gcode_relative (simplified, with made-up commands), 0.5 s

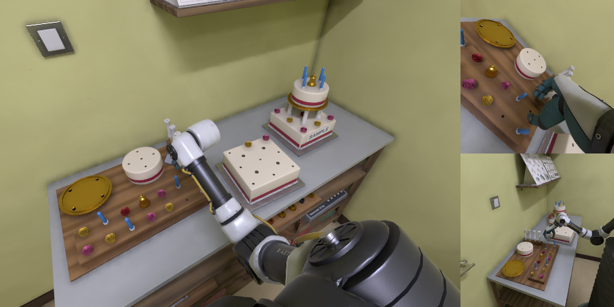R 542 -273 151, 0 0 -100, 99 11 0, 39, tips 15 19 124, 24 74 126, 6 74 125, -10 40 66, -21 39 60. Base. Head -41 44. Camera 54 -57 717, 54 -47 -70, -66 -76 0

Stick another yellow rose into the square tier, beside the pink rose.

G91 G1 X-0.6 Y2.1 Z-4.2 A0.0 B0.0 C0.0 S39.9
